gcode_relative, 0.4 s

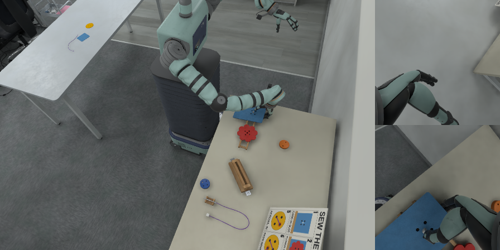R 488 -143 32, -70 -2 -71, 71 2 -70, 42, tips 13 13 104, 18 67 105, 4 67 105. L 498 238 301, 41 -9 -91, -89 19 -42, 81, tips 13 10 103, 18 -89 104, 3 -90 105. Base. Camera 549 -959 1149, -31 45 -84, 91 40 -12

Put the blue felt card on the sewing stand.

T1 G91 G1 X6.5 Y0.6 Z-5.6 A0.0 B0.0 C0.0 S25.6
T1 M100 (thumb) 0.1 5.2 0.1
T1 M100 (index) 0.0 -7.0 0.1
T1 M100 (middle) 0.0 -9.0 -0.1
